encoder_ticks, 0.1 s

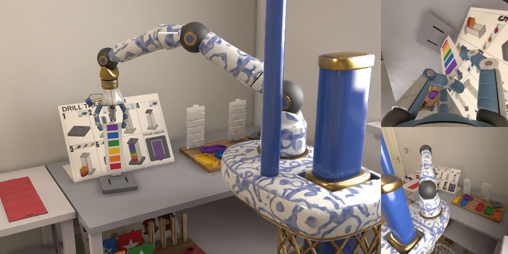R joints -40 52 0 58 -3 68 55, 535 386 214, 5 -2 -100, 97 -24 5, 61, tips 0 28 103, 39 19 148, -39 19 148. Torso joints 584. Base. Camera -950 909 688, 83 -47 -29, -50 -87 -2
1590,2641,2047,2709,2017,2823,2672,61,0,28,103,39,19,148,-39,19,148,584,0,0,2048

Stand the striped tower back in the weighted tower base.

1590,2641,2047,2709,2017,2824,2672,46,0,28,103,25,15,146,-24,16,146,584,0,0,2048
